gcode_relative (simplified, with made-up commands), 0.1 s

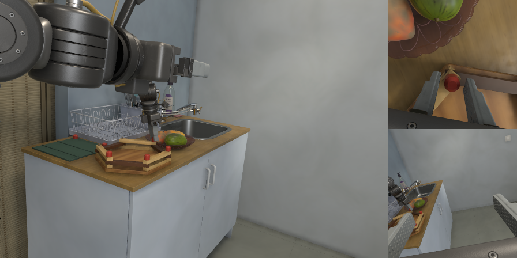R 589 -252 1287, 52 85 -9, 85 -52 0, 110. L 576 593 929, 19 7 -98, 38 -93 0, 33. Base. Camera 568 -764 1311, 13 96 -24, 99 -11 9

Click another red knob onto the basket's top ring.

T2 G91 G1 X-0.2 Y0.0 Z5.2
